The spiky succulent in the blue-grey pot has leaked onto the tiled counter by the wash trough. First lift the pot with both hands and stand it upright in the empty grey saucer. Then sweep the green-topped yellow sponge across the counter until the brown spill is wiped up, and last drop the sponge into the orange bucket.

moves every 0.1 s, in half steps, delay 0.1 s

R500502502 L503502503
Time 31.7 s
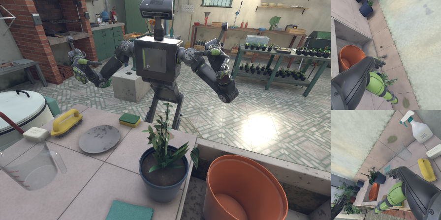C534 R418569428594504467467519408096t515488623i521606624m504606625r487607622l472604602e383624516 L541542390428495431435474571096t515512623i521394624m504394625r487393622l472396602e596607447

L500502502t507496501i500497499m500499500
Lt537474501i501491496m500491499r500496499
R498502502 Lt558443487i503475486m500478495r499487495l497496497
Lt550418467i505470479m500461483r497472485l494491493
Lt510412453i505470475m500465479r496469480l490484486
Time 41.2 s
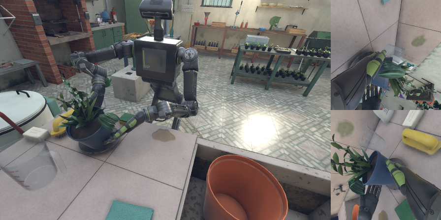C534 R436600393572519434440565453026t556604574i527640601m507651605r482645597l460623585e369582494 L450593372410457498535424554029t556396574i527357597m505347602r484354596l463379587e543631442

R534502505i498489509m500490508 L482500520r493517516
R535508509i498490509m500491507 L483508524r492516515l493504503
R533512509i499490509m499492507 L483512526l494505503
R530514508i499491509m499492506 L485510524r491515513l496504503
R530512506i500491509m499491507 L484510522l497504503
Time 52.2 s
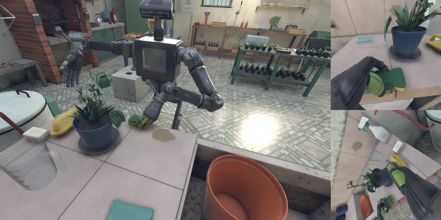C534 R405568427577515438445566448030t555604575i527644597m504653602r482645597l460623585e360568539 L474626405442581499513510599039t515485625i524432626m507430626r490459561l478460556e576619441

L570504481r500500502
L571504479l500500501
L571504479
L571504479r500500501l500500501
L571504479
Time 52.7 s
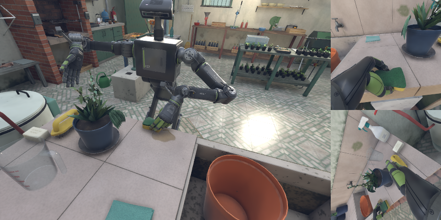C534 R405568427577515438445566448030t555604575i527644597m504653602r482645597l460623585e360568539 L493626400442581499513510599040t515486625i524432626m506430627r490459564l479461558e595609448

L571504479r500500501
L571504479
L571504479
L571504477
L564504472498500500500r500500501
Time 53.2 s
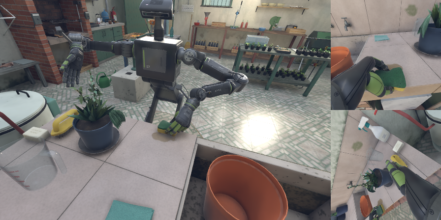C534 R405567427577515438445566448030t555604575i527644597m504653602r482645597l460623585e360569539 L512627394442581500513510599040t515486625i525432626m506430627r490460564l479461558e609592456

L534504460
L498506451500498500500
L463506471
L440506498
L430504515
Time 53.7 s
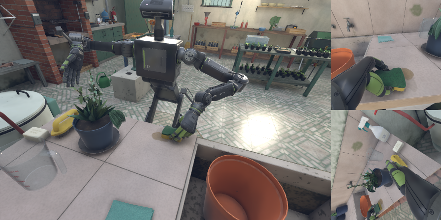C534 R406567426577515438445566448030t555604575i527644597m504653602r482645597l460623585e360569539 L513627385442581499513511599039t515486625i524432626m506430627r490460564l479461558e609592455

L427504524
L427504524
L428506519
L438504499
L455504473
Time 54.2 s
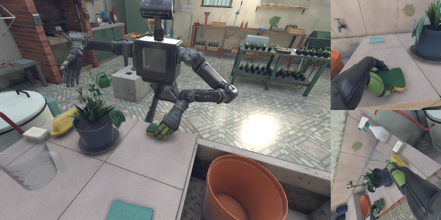C534 R405567427577515438445565448030t555604575i527644597m504653602r482645597l460623585e360568539 L495627390442582498513511599039t515485625i524432626m506430627r490460565l479461558e596607448

L494504460
L535504462
L561504469
L573504476
L575504480
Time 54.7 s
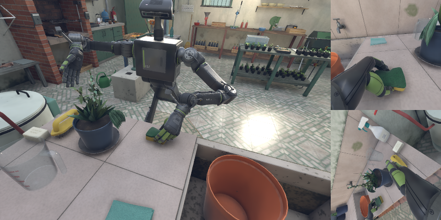C534 R405568427577515438445566448030t555604575i527644597m504653602r482645597l460623585e360568539 L499627380442582499513511599039t515486625i525432626m506430627r490460565l479461558e594607445

L573502480
L566504482
L554504486
L533504491
hold
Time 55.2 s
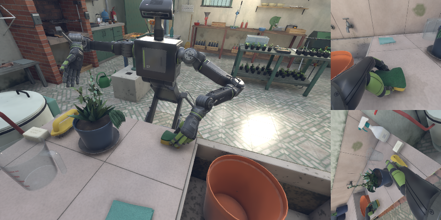C534 R405567427577515438445566448030t555604575i527644597m504653602r482645597l460623585e360569539 L515627376442581498513511599039t515486625i525432626m506430627r490460565l479461558e604597451

hold
hold
L511480496500498498500
L520454490497498497500
L531434481494496493500
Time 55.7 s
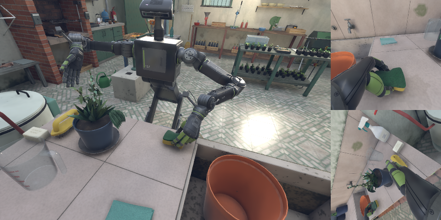C534 R405568426577515438445566448030t555604575i527644597m504653602r482645597l460623585e360569539 L517624374443582498512511599039t515486625i524432626m506430627r490460565l479461558e605596451

L539430473492494490500
L553442462486490484500
L566462455483488477500
L571476450480486476500
L571488450480484474500
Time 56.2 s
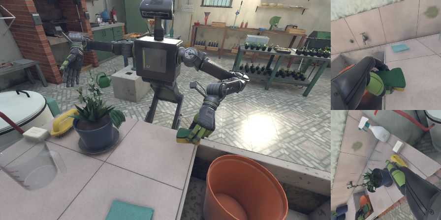C534 R405567426577515438445566448030t555604575i527644597m504653602r482645597l460623585e360568539 L531610364457589484507521597039t515486625i524432626m506430627r490460565l479461558e607589450

L569494450480484474500
L570496452480486474500
L570496452478486474500
L569498450478484474500
L569506450480484474500
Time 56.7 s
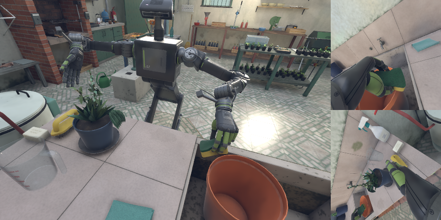C534 R405568426577515438445566448030t555604575i527644597m504653602r482645597l460623585e360568539 L552608348483591462501539592039t515486625i524432626m506430627r490460565l479461558e607588450

L569514450480486474500
L566530453483488477500
L557544459486488483500e490512492
L548560467489492486500
L539564473490494490500
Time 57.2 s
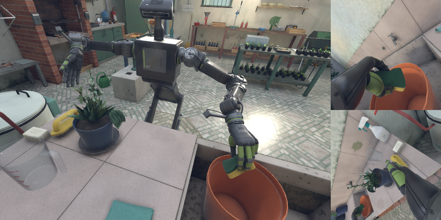C534 R406567426577515438445566448030t555604575i527644597m504653602r482645597l460623585e360568539 L570615334506585448500553585039t515486625i524432626m506430627r490460565l479461558e604592448

L528562480494496493500
L521548485495498495500
L513526493
hold
L500500502500498500500
